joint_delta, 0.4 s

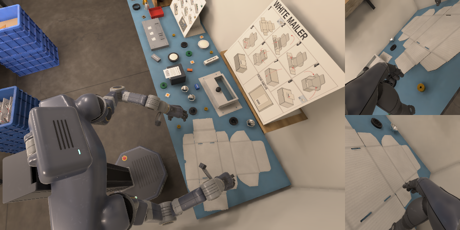R joints 36 34 -33 101 16 -95 -2, 521 -278 878, -7 -12 -99, 100 6 -8, 96, tips 15 -12 123, 21 106 124, 4 106 125, -13 107 122, -28 104 102. L joints 63 47 -85 120 37 -74 21, 450 137 877, 8 -2 -100, -90 42 -8, 73, tips 15 -3 125, 21 -91 126, 4 -91 126, -12 -89 122, -27 -90 109. Torso joints 533. Base. Camera 305 -191 1824, 12 36 -93, 93 -38 -2

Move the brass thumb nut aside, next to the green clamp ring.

R596460522462517557354500t500500500 L488480486505460509519488t500494500i500507500m500508500r500507500l500505500 B500500500
